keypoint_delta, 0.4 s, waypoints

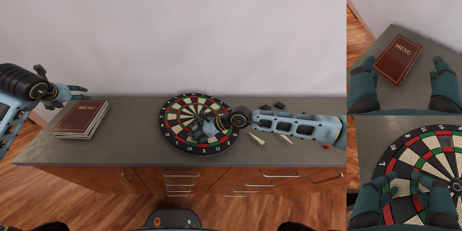R 95 465 318, -63 74 21, 32 0 95, 27, tips 19 -22 131, 19 21 131, -19 22 131, -19 -21 131. L -434 305 377, -35 71 61, 87 0 50, 112, tips 19 66 131, 19 -66 131, -19 -66 131, -19 66 131. Base. Head 0 47. Camera 522, 0 73 68, 100 0 0

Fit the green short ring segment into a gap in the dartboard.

R501490513501500502497500494t500500500i500500500m500500500r500500500 L501500500 B500500500 E497500
